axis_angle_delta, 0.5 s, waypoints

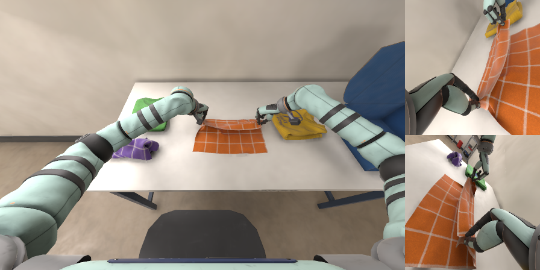R 535 -260 90, 0 0 -100, 47 88 0, 0, tips 11 30 104, 15 39 104, 5 38 53. L 551 1 90, 1 0 -100, -81 59 -1, 0, tips 11 -33 103, 14 -43 104, 5 -38 53. Base. Head 0 48. Camera 133 -1 565, 58 0 -82, 0 -100 0

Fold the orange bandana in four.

right position: -4.5 0.0 -3.4; rotation: 0.17 0.88 0.43 0.3; thumb: 0.4 1.9 -0.8; index: 0.4 -1.8 -1.0; middle: 0.0 0.0 0.0
left position: -4.6 0.1 -3.3; rotation: 0.15 0.97 -0.22 0.3; thumb: 0.7 -3.2 -1.9; index: 0.7 2.9 -2.0; middle: 0.0 0.0 0.0
base: 0.0 0.0 0.0
